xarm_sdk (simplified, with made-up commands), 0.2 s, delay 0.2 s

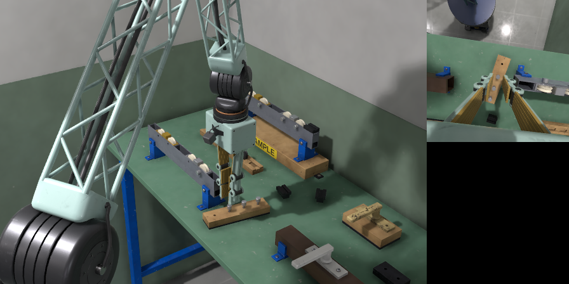R 664 215 92, 0 0 -100, 22 98 0, 29. Base. Camera -284 -630 991, 62 60 -50, 69 -72 0
arm.set_servo_cartesian([664.5, 215.4, 92.0, -179.8, 0.2, 167.3])
arm.set_gripper_position(140)
base.move(0.0, 0.0, 0.0)

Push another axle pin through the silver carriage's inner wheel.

arm.set_servo_cartesian([665.0, 215.9, 67.2, -179.8, 0.2, 167.3])
base.move(0.0, 0.1, 0.0)
